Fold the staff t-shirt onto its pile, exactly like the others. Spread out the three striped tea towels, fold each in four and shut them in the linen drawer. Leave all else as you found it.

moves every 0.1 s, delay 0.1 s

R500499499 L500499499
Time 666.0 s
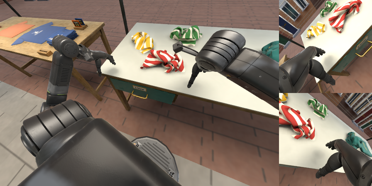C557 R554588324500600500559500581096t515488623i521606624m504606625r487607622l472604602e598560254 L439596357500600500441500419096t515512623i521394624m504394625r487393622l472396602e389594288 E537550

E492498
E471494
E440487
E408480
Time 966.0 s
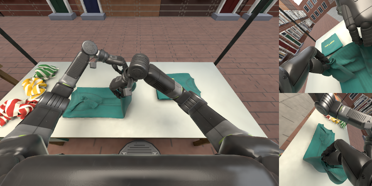C554 R472603320503600500402503520000t513541625i522552626m504553626r487547622l472549610e559596304 L472603363525597504404525487000t515462625i522448626m504449625r487453622l472451610e405590297 E500554

R477482499 L476482499500499497500
R477483499500502501500e480483509 L476483499501499497500
R476483499501502501500e485477511 L476484499501499497500
R476483499501502501500e487473512 L475484499500499497500
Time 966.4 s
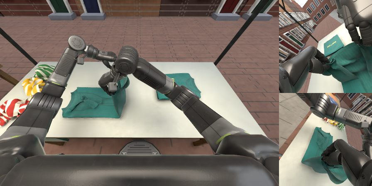C554 R462596319502600499403502522000t513541625i522552626m504553626r487547622l472549610e549590308 L461597363529596505405529485000t515462625i522448626m504449625r487453622l472451610e400587295 E500554

R476484499500502502500e486473511 L475483499500499498500
R477485499e486473509 L475484499500499498500
R481487499500501501500e489474508 L480487499500499498500
R486490499501501501500e493477506 L486491499
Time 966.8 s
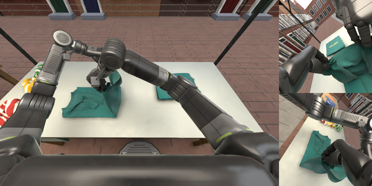C554 R450590320501600499403501525000t513541625i522552626m503553626r487547622l472549610e543576313 L450590363533594506407533484000t515462625i522448626m504449625r487453622l472451610e394584292 E500554

R493495499e497486504 L494495499500500499500
R499497499e499495501
hold
L501499499
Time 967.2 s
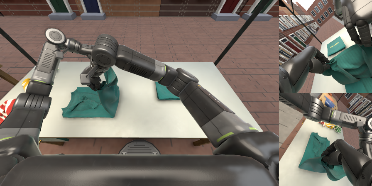C554 R447588320500600500403500525000t513541625i522552626m503553626r487547622l472549610e542573314 L447588363534594506408535483000t515462625i522448626m504449625r487453622l472451610e394583292 E500554

hold
hold
L501499498
R502498499 L502499498
hold
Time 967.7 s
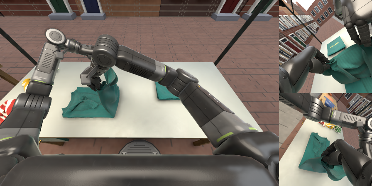C554 R447588320500600500403500525000t513541625i522552626m503553626r487547622l472549610e542573314 L447588363534594506408534483000t515462625i522448626m504449625r487453622l472451610e394584292 E500554

hold
hold
hold
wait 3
R507502498e508497502 L508502499501500501500
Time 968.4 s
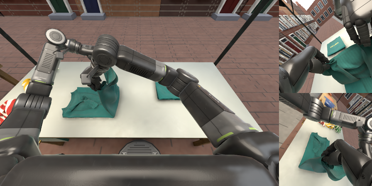C554 R447588320500600500403500525000t513541625i522552626m503553626r487547622l472549610e542573314 L447588363534594506408534483000t515462625i522448626m504449625r487453622l472451610e394584292 E500554

R514506498e517494504 L515505499500501502500
R522510498500499499500e523499503 L522509499500501502500
R525512498500498499500 L526511500500501502500
R526513498499498499500 L527513500500501503500
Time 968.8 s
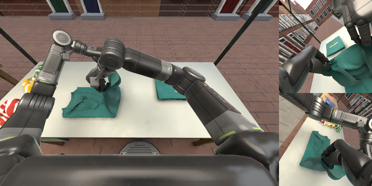C554 R454591319501600500403500525000t513541625i522552626m503553626r487547622l472549610e549572315 L453591363532595506407532484000t515462625i522448626m504449625r487453622l472451610e396585293 E500554

R525514498499498500500 L526513500500501503500
R525514498500498500500 L526513499500501503500
R525515498500498499500 L526514499500501503500
R525514498 L526514499500501503500
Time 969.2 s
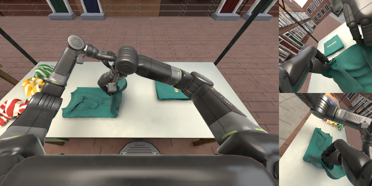C554 R465598319501600500402501522000t513541625i522552626m503553626r487547622l472549610e561578313 L465598364527596504405528486000t515462625i522448626m504449625r487453622l472451610e402588296 E500554

R525515498500498499500 L526515499500501503500
R524515499500498499500e521514491 L525515500500501503500
R524516499e520515490 L525515500500501502500
R524516499499499499500 L524515499500501502500
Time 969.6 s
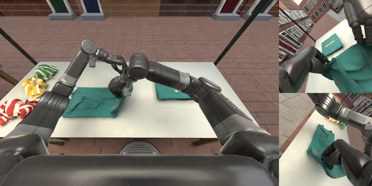C554 R474605319502600500402502519000t513541625i522552626m503553626r487547622l472549610e570583310 L475605364524597503404524487000t515462625i522448626m504449625r487453622l472451610e407590298 E500554

R524516499500498499500 L524516499500501503500
R523516499500498499500 L524516499500501503500
R523517498500498500500 L524516499500501503500
R523517499500498500500 L524517498500500503500
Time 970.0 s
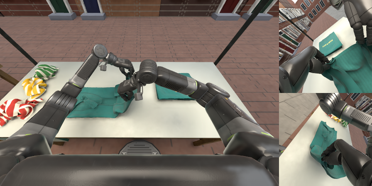C554 R483611319503600499402503517000t513541625i522552626m503553626r487547622l472549610e577586307 L483612364520598503403520489000t515462625i522448626m504449625r487453622l472451610e412592300 E500554

R523517499 L523516499500500503500
R523517499500499500500 L523517499500501503500
R523518498500498500500 L523517499500501503500
R522518499500498500500 L523518499500501503500
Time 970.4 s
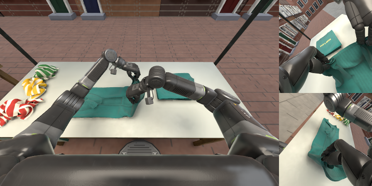C554 R493620319503600500401503514000t513541625i522552626m503553626r487547622l472549610e589590299 L494620364515599502402515489000t515462625i522448626m504449625r487453622l472451610e420594302 E500554

R522519499500498500500 L522519499500500503500
R521519499 L522519499500500503500
R521520499500498500500 L522519499500501503500
R520520499 L521519499500501503500
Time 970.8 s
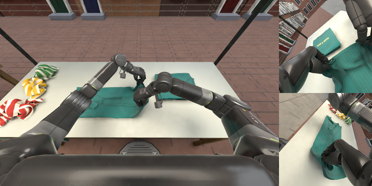C554 R502628319503600500401503512000t513541625i522552626m503553626r487547622l472549610e597592293 L503629364511599501401511490000t515462625i522448626m504449625r487453622l472451610e428595303 E500554

R519520500500498499500 L520519499500501503500
R518520499 L518520499500500503500
R517521499500499500500 L517520499500500503500
R517522499500499501500 L517521499500501503500
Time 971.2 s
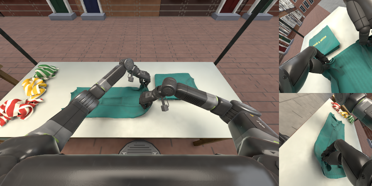C554 R510637319503600500401503510000t513541625i522552626m503553626r487547622l472549610e603593287 L511638364506600500401506491000t515462625i522448626m504449625r487453622l472451610e436596304 E500554

R516522499500499501500 L517522498500501503500
R515523499500499501500 L515523499501500503500
R512523499500500502500 L513523498501500503500
R510519500 L510519498500500502500
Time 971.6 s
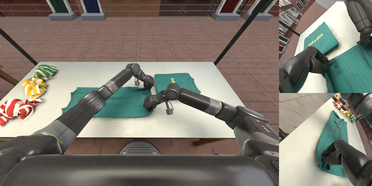C554 R516646319502600499400502508000t513541625i522552626m503553626r487547622l472549610e606594282 L516646364502600500400502491000t515462625i522448626m504449625r487453622l472451610e443596304 E500554

R507513500501500501500 L507513498500500502500
R503507499 L503506499
hold
hold
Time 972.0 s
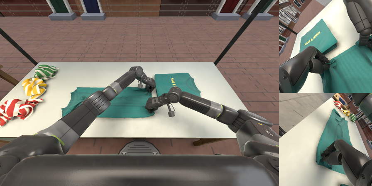C554 R518651319500600500400500509000t513541625i522552626m503553626r487547622l472549610e608596279 L519651364500600500400500492000t515462625i522448626m504449625r487453622l472451610e448597304 E500554

hold
hold
hold
R498499500 L499499500
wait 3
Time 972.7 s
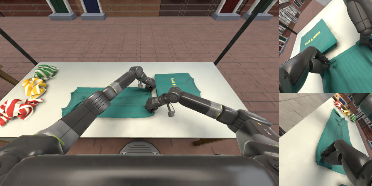C554 R518651319500600500400500509000t513541625i522552626m503553626r487547622l472549610e607596279 L519652364500600500400500492000t515462625i522448626m504449625r487453622l472451610e448596304 E500554

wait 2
Rt505531486i497484493m501492495r500502500l499502500 Lt504470486i497517493m501507496r500498500l500498500
Rt503511495i499502500m501503498r500507500l497511501 Lt502488494i498502498m500495499r500493500l498490501
Rt502488499i500514500m500516499r498525502l498521501 Lt500510499i498485500m500487500r498478501l498479501
Rt503481500i501515499m500519500r499523500l500521500 Lt499519500i498480500m500483500r499476500l500478500
Rt502475500i500518498m500516500r501516500 Lt500522501i499480499r501483500l502486499
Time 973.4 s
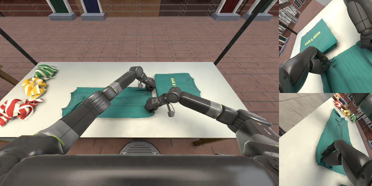C554 R518651319500600500400500509008t514538624i521560626m504563625r486563623l470564611e607596279 L519652364500600500400500492009t515464624i521441626m504440625r486439623l470436611e448596304 E500554

Rt500486500i500511499m500507500r502506499l501507499 Lt500512500i499489499m500490500r502492499l502493499
Ri500505500l501504499 Lt500503500i500497500l501496499
Lt500499500
Rt500501500 Li500501500
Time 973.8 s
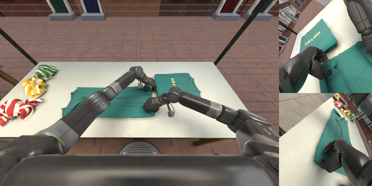C554 R518651319500600500400500509039t515520624i521574625m504574625r488573622l472575609e607596279 L519652364500600500400500492039t515481624i521426626m504427625r488426622l472425609e448596304 E500554

Rt500501500
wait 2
R498491499500504500500t500498500i500502500m500502500r500502500l500503500 L498491500500496500500t500502500i500498500m500498500r500498500l500498500e492498502
R498483498500508500500 L497483501500491500500
R499476497500512500500m500501500 L496476503500487499500
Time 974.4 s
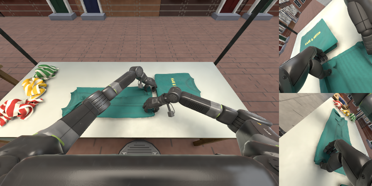C554 R518650319500600500401500511039t515520624i521574625m504574625r488574622l472576609e608595279 L519651364500600500401500490039t515480624i521427625m504426625r488426622l472424609e447596304 E500554

R499475497500515500500 L497475503500485499500i500499500
R499480497500516500500 L497480503500484500500
R499488497500516500500 L497488503500484501500
R498495497501516501500 L498495504499484501500
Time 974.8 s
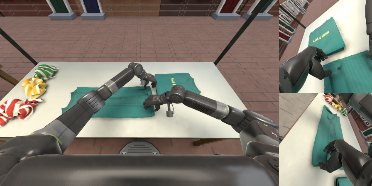C554 R518641318500600500406500533042t515519624i521576625m504575625r488575622l472578609e610594277 L518641366500600500406500467042t515482624i521425625m504425625r488424622l472422609e441596304 E500554

R498499496501516501500 L498498504499484500500
R499499497501516501500 L498499503499484500500
R498499497501516501500 L497499503499484501500
R498499496501516500500 L498499503499484501500
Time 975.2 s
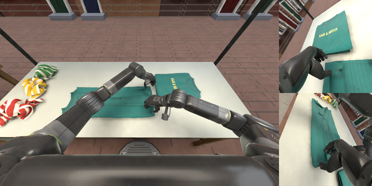C554 R518640318498600501414498552042t515519624i521576625m504575625r488575622l472578609e610597274 L517641367499600498415499448042t515482624i521425625m504425625r488424622l472422609e440597303 E500554

R498499496502516500500 L498499503499484501500
R499500496502516501500 L498499503499484501500
R499500496501516501500 L498499503499484501500
R498500496501516500500 L499500503500484501500
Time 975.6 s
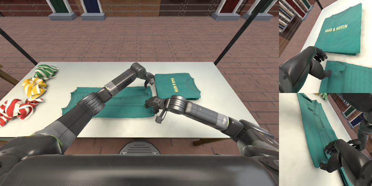C554 R517640316498600503429496570042t515519624i521576625m504575625r488575622l472578609e609602270 L517641369498600496429496429042t515482624i521425625m504425625r488424622l472422609e441598303 E500554

R498500496501516500500 L499500503500484501500
R498501496501516501500e490513493 L498500503499484501500
R498501496501516501500e489513493 L498500503499484501500
R498501496502516500500e486514493 L499501503499484501500
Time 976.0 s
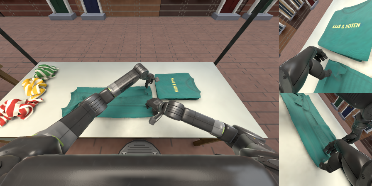C554 R517641315497600505447494585042t515519624i521576625m504575625r488575622l472578609e605608266 L516641371498600495448495415042t515482624i521425625m504425625r488424622l472422609e444599302 E500554

R498502496501516500500 L498502503499484501500
R498502495501516500500 L499502503499484501500
R498502496501516500500 L499502502499485501500e508494504
R498502496501513500500 L499501502499487501500
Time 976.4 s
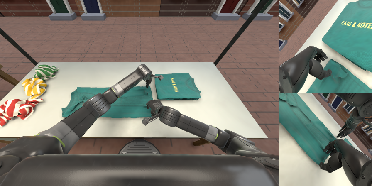C554 R517642314498600507472492596042t515519624i521576625m504575625r488575622l472578609e597616262 L516643372499600492472492404042t515482624i521425625m504425625r488424622l472422609e449598302 E500554

R499501497501509500500 L498500502500491501500e503493505
R499500499501505500500 L499500500500495500500
hold
hold
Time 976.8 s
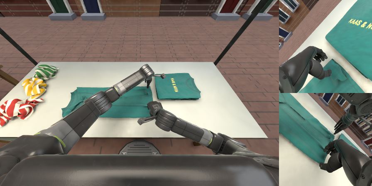C554 R517643313498600509483491598042t515519624i521576625m504575625r488575622l472578609e594618261 L516643373498600492483491402042t515482624i521425625m504425625r488424622l472422609e450597304 E500554

hold
R499503499500500500500 L499502500
R500507500500501500500 L499506501500499500500e500497502
R501510501500502500500 L499510501500497500500e501496503
R501512502500503500500 L498511502500496500500e501496502
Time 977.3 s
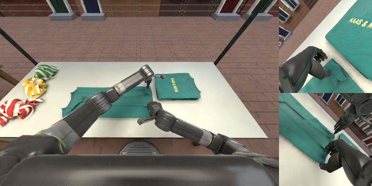C554 R517644314498600509483491598042t515519624i521576625m504575625r488575622l472578609e594618260 L516645373499600491483491402042t515482624i521425625m504425625r488424622l472422609e450596304 E500554

R501513501500503500500 L498512503500497500500e503498501
R501513501500503500500 L498512503501497500500e503498501
R501513501500503500500 L498513502500496500500e504498501
R500512502500503500500 L498512502500496500500e504498501
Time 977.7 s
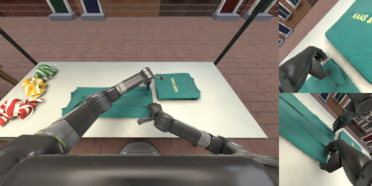C554 R517650314499600509488491599042t515519624i521576625m504575625r488575622l472578609e594619258 L515650375499600491488491401042t515482624i521425625m504425625r488424622l472422609e451595304 E500554

R500510501 L498510502e503498501
R500507501501502500500 L499507502501498500500e502497501
R500504500 L499503501
hold
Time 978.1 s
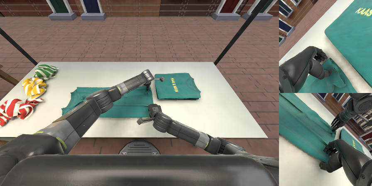C554 R518654315499600509491491599042t515519624i521575625m504575625r488575622l472578609e593620257 L515654376499600491493491401042t515482624i521426625m504425625r488424622l472422609e453594305 E500554

hold
R500501500499500499500t501503500i500497500m500498500r500496499l500497500 Lt500497500i500502500m500503500r500503500l500503500
Rt501505500i500495500m500495500r500494499l500494500 Lt500495500i500504500m500505500r500505500l500505500
Ri500495500 Lt500495500i500504500m500505500l500505500
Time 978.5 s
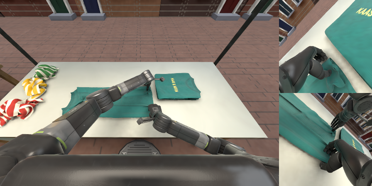C554 R518654316499600509491491599040t515520624i521574625m504574625r488573622l472577609e593620257 L515654376499600492493492401040t515481624i521426625m504426625r488426622l472424609e453594305 E500554

Rt500504500i500495500m500495500r500496500l500495500 Lt500495500i500504500m500505500r500505500l500505500
Rt500504500i500495500m500495500r500496500l500495500 Lt500495500i500504500m500505500r500505500l500505500
Ri500494500r500496500l500495500 Lt500495500i500504500m500505500r500505500l500505500
Rt500504500i500494500m500495500r500496500l500495500 Lt500495500i500505500m500505500r500505500l500505500
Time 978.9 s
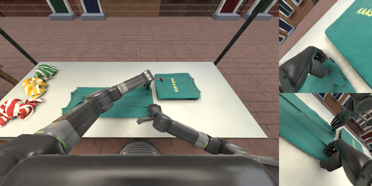C554 R518654316499600509492491599029t515524624i521568626m504569625r488567621l472569609e593620257 L515654376499600492493492401029t515476625i521431625m504433625r488432622l472431609e453594305 E500554

Rt500504500i500494500m500495500r500496500l500495500 Lt500494500i500504500m500505500r500505500l500505500
Rt500504500i500493500m500495500r500496500l500495500 Lt500494500i500505500m500505500r500505500l500505500
Rt500504500i500493499m500495500r500496500l500495500 Lt500493499i500505500m500505500r500505500l500505500
Rt500504500i500492499m500495500r500496500l500495500 Lt500492499i500505500m500505500r500505500l500505500
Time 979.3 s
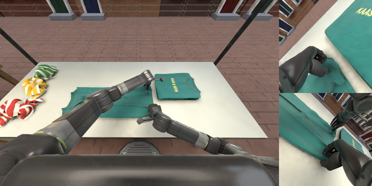C554 R518654316499600509492491599020t515529624i521562626m504564625r488562621l472563609e593620257 L515654376499600492493492401020t515473625i521436625m504439625r488439622l472437609e453594305 E500554

Rt500504500i500493499m500495500r500496500l500495500 Lt500492499i500505500m500505500r500505500l501505500
Rt499505500i500494500m500494500r500496500l500495500 Lt500497499i500505500m500505500r500505500l501505500
Rt499505500i500494500m500494500r500496500l500495500 Li500505500m500506500r500505500l500505500
Rt500506500i500494500m500494500r500496500l500495500 Li500506500m500506500r500505500l500505500
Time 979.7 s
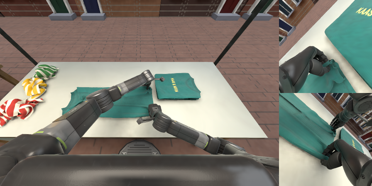C554 R518654316499600509492491599012t515532625i521556626m504561626r488558621l472558609e593620257 L515654376499600492493491401012t515470625i521441626m504444626r488444622l473442609e453594305 E500554

Rt500507499i500492498m500499499r500496500l500495500 Li500506500m500506500r500505500l500505500
Rt501508499r500496500l500495500 Lt500498500i500506500m500507499r500505500l500505500
Rt501509497i499494498m501495498r500493500 Li500507499r500504500l500504500
Rt503522493i498490496m501491498r500494500 Lt501491498i500505498m500504498
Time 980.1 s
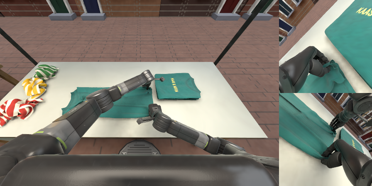C554 R518654316499600509491491599007t514533626i522549625m504559626r488552621l472551609e593620257 L515655376499600492493492401007t515471625i521448626m504451626r488451622l472449609e453594305 E500554

Rt504532486i498484493m501489496 Lt502478494i499510496m501506497
Rt505535484i498482491m500490496 Lt503468488i498514494m501508495
Ri499481491l500499500 Lt503467486i498516493m501509495
Lt503467486m501510495
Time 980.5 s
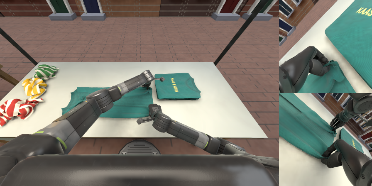C554 R518654316499600509492491599001t514535625i520550626m504553624r488547621l472550609e593620257 L515655376499600492493492401000t516467625i523452625m503452626r488452622l472451609e453594305 E500554

Lt503466485i496515492
Li497516492
Lt504466485i497517491
hold
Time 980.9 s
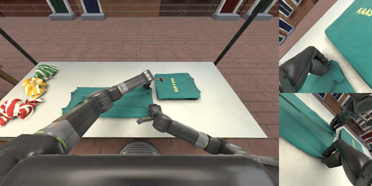C554 R518654316499600509492491599001t514536625i520550626m503553624r488547621l472549609e593620257 L515654376499600492493492401000t515467624i521451625m502452626r488453622l472451609e453594305 E500554

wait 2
R498496498 L497496500
R496491498 L496490500e492494505
R493485498 L494484501e488489508
R491481498 L492481501e488489507
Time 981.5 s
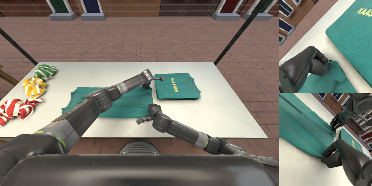C554 R517653315499600509492491599001t514536625i521550626m503553624r488547621l472549609e592620257 L514653376499600492493492401000t515466624i522451625m502452626r488453622l472451609e451593306 E500554

R490479498 L490479501500500499500
R490480498500499499500 L491480500500501499500
R489481498499498498500 L489480500500502498500
R488481499499497497500 L489480500501502497500
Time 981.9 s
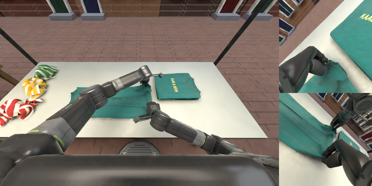C554 R513644314500600508491492599001t514536625i521550626m503553624r488547621l472549609e587621262 L511644377500600492492492401000t515466624i522451625m502452626r488453622l472451609e444589309 E500554

R487481499499497496500 L487481500501502497500
R486482498499497496500e482500520 L487482500501503497500
R486482498498496496500 L485482500501503496500
R486483499498497497500 L486483500501503496500
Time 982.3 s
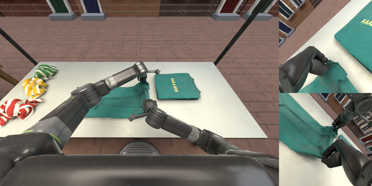C554 R508637314505600507486494599001t514536625i521550626m503553624r488547621l472549609e579621270 L506637377504600494488494401000t516466624i522451625m502452626r488453622l472451609e435588309 E500554

R488486499499498498500 L488486499501502497500
R491489499499498498500 L491489499501501498500
R495494498 L495494499
hold
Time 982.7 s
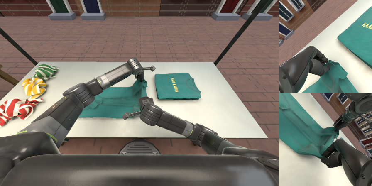C554 R504631314508600505482496598001t514536625i521550626m503553624r488547621l472549609e573621274 L502632377508600495486496401000t516466624i522451625m502452626r488453622l472451609e430588308 E500554

hold
hold
hold
hold
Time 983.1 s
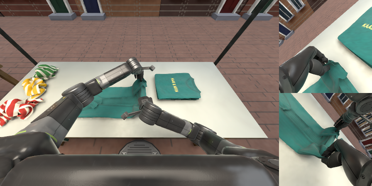C554 R504631314508600505482496598001t514536625i521550626m503553624r488547621l472549609e573621274 L502632377508600495486496401000t516466624i522451625m502452626r488453622l472451609e430588308 E500554

R501500499
hold
hold
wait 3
R495493499501498500500 L495493499501501499500
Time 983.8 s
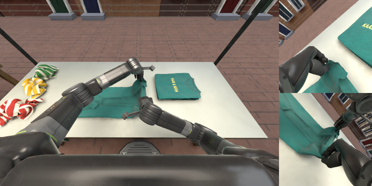C554 R504632314508600505482496598001t514536625i521550626m503553624r488547621l472549609e573621274 L502632377508600495486496401000t516466624i522451625m502452626r488453622l472451609e430588308 E500554

R490487498501497500500 L490487499502501498500
R485482497501495501500 L485482499503501497500
R482479497501494501500 L482479499503501497500i497519491e477493497
R480477497502493501500 L481477499504501496500
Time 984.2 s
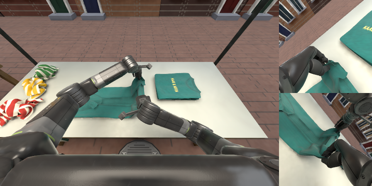C554 R499625313506600507476495597001t514536625i521550626m503553624r488547621l472549609e568620278 L496625377511599498484500401000t516466624i522450625m502452626r488453622l472451609e423586307 E500554

R479478497502493500500 L480477499504501496500
R480478497502493500500 L480478498503501496500
R480478497501494501500 L480478499503501497500
R480479497501494501500 L480479499504502497500
